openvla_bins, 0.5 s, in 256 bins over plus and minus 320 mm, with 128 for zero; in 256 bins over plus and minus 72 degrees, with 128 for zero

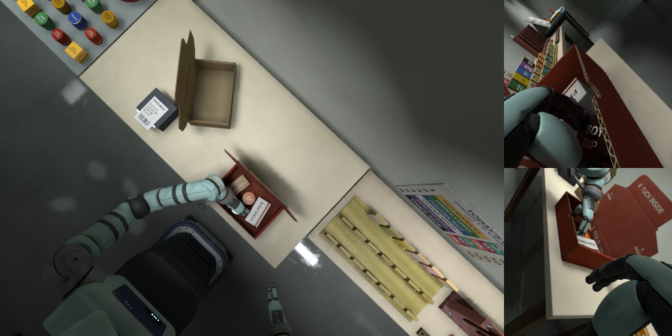R 71 457 1126, 0 -2 100, -11 -99 -2, 76, tips 13 -5 104, 18 84 106, 4 84 106. L -50 155 1270, 9 14 99, -82 -55 15, 42, tips 13 -8 105, 17 -64 106, 4 -61 105. Base. Camera 2084, 0 -8 -100

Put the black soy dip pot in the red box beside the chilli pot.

128 128 128 128 128 128 240 128 128 128 128 128 128 128 128 128 128 128 127 128 128 128 162 128 133 128 128 125 128 128 125 128 128 128 128
